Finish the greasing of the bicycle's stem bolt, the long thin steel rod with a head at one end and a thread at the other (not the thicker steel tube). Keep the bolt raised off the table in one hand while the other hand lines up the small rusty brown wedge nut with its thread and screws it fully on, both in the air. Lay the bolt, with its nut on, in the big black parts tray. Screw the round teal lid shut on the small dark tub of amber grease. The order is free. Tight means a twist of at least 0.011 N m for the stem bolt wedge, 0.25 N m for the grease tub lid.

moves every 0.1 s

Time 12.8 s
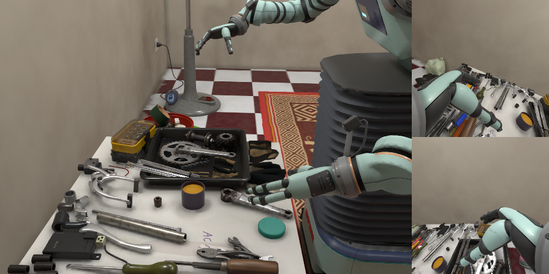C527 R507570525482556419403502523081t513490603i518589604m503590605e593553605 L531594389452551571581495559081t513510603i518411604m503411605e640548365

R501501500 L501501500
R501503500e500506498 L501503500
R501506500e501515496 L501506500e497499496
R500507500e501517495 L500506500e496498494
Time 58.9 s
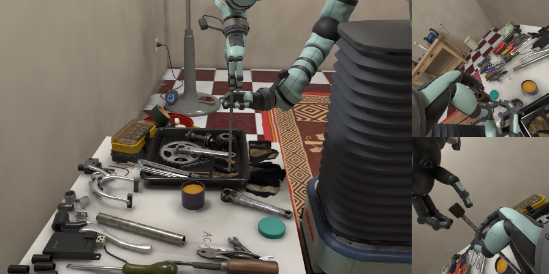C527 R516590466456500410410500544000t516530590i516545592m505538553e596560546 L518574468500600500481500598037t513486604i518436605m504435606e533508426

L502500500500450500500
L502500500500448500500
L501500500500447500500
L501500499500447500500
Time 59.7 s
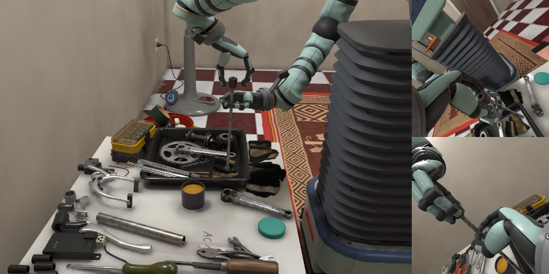C527 R516590466456500410410500544000t515530590i516544592m505538553e596560546 L518574468500600499403500476037t513486604i518436605m504435606e533506413

L501501500501448500500
L501501500501447501500
L501500500501447501500
L501500500501447501500e512491461
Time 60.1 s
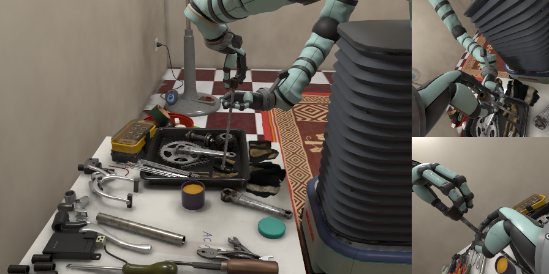C527 R516590466456500410410500544000t514530590i516544592m505538553e596560546 L518574469500600498451499413038t513486604i518436605m504435606e538507393

L500501500500448501500
L501501500501452501500
L502500501501457501500e505489485
L504500502501458500500e513516485
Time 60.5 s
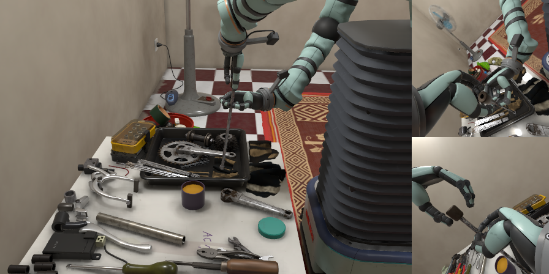C527 R516590466456500410410500544000t514530590i516544592m505538553e596560546 L518574469501600498520498402038t513486604i518436605m504435606e541501384

L503500501501456501500e520538486
L500500500500453502500
L498500500500449502500
L499499501500447503500
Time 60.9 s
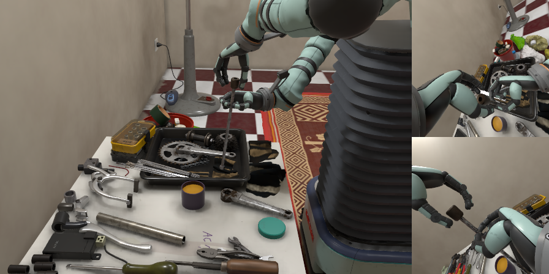C527 R516590466456500410410500544000t514530590i516544592m505538553e596561546 L518575469503600500581498441038t513486604i518436605m504435606e548517382

L500499501500446503500
L499499500499446503500
L500499499498446502500
L501499500498447502500e519543551
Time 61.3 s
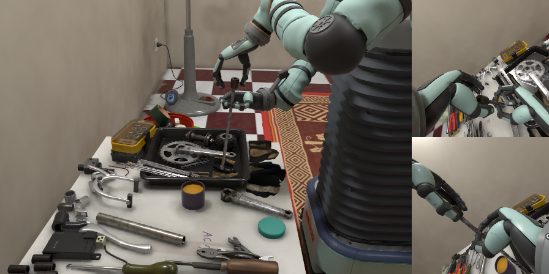C527 R516590466456500410410500544000t514530590i516544592m505538553e596561546 L517574468502600501598498519038t513486604i518436605m504435606e552535396

L500499502499447502500e541554565
L499498502499450503500e571561587
L501500499498456502500
Rt503509496 L504503496497468500500
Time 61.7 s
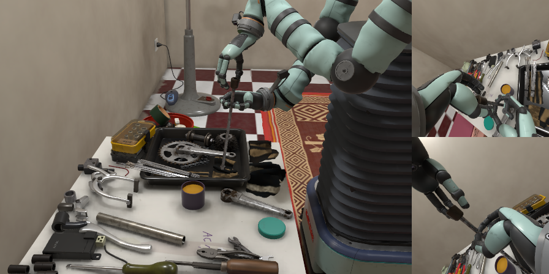C527 R516590466456500410410500544000t514530590i516544592m505538553e596561546 L517574469501600502563497578038t513486604i518436605m504435606e576556430

L504502497497484501500
hold
hold
hold
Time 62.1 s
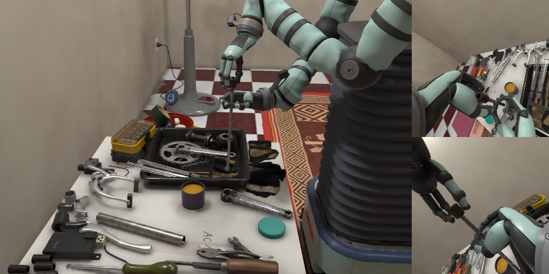C527 R516590466456500410410500544000t516529590i516544592m505538553e596560546 L517574468500600500556500583038t513486604i518436605m504435606e581556438

hold
L500501499
hold
L501500499
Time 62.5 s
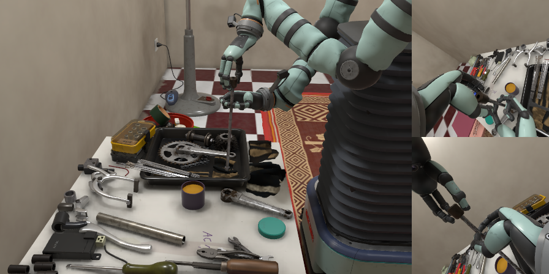C527 R516590466456500410410500544000t516529590i516544592m505538553e596560546 L517574468500600500556500583038t513486604i518436605m504435606e580556438

hold
hold
Lt500497500i500501500m500503499
Lt500494500i500504500m500506499
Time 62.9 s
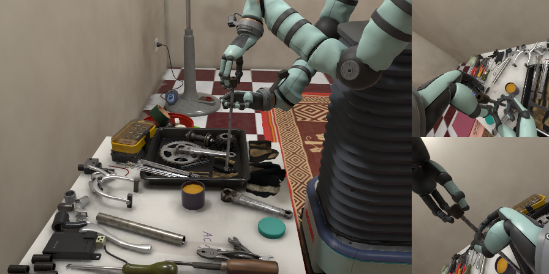C527 R516590466456500410410500544000t516529590i516544592m505538553e596560546 L517574468500600500556500583036t513485604i518436605m504437605e581556438

Lt500494500m500505500
L501500499t500495500i500504500m500504500
Lt500496500i500504500m500504500
Lt500496500i500504500m500505500
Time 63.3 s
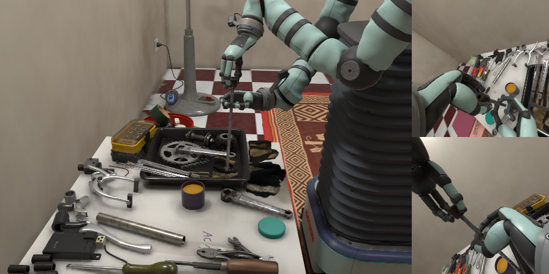C527 R516590466456500410410500544000t516529590i516544592m505538553e596560546 L517574468500600500556500583024t513479605i518442605m504443605e581556438

Lt500496500i500504500m500505500
Lt500496500i500504500m500505500
Lt500496500i500504500m500505500
Lt500501500i500504500m500503500
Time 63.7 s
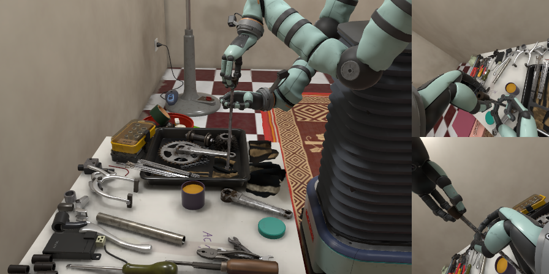C527 R516590466456500410410500544000t516529590i516544592m505538553e596560546 L517574468500600500556500583017t513476605i518446605m504447606e581556438

Li500504501m500499500
Lt500495499i500501500m500501499
Lt501487497i500503499m500503499
Lt501485496i500505498m500505499
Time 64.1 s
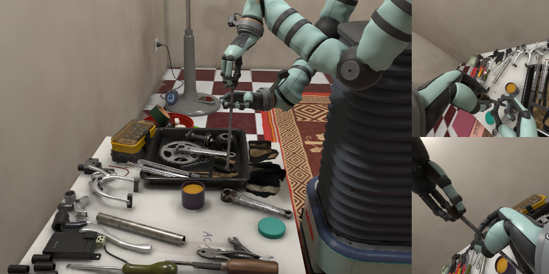C527 R516590466456500410410500544000t516529590i516544592m505538553e596560546 L517574468500600500556500583015t513474605i518447606m504447605e581556438

Lm500505498
Li499507498m500506498
L500501499i499507497
hold
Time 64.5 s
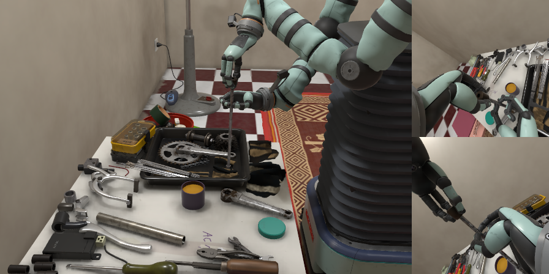C527 R516590466456500410410500544000t516529590i516544592m505538553e596560546 L517574468500600500556500583014t513474604i518447605m503448606e581556438

hold
hold
L501500500500502500500
L501500500500514500500i500507498m500506498
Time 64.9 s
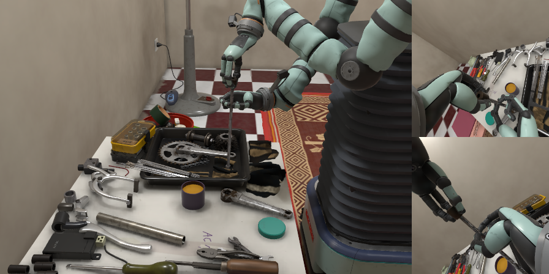C527 R516590466456500410410500544000t516529590i516544592m505538553e596560546 L517574468500600500560500580014t513474604i518447605m503448606e580556437

L500500500500529500500t500488497i500508498e484501458
L499500500500542500500t500486495i499509497m500507497
L500500501500550500500t500484495i499509497
L502501500500553499500m501507497
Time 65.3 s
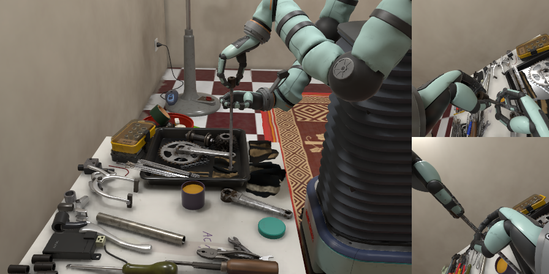C527 R516590466456500410410500544000t516529590i516544592m505538553e596560546 L517574468499600499596501527013t513474604i517448605m503448605e569552412

L502501500501554498500
L502501500501554498500
L502500500501554499500
L502500499501554499500
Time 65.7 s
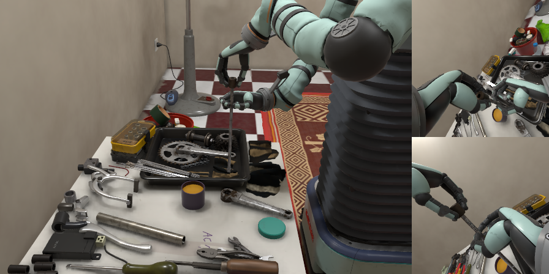C527 R516590466456500410410500544000t516529590i516544592m505538553e596560546 L518574469500600498586499449013t513474605i518448605m503448605e557534387

L502500499501554498500
L502500500501554498500
L501500499501554499500
L499500498501553499500
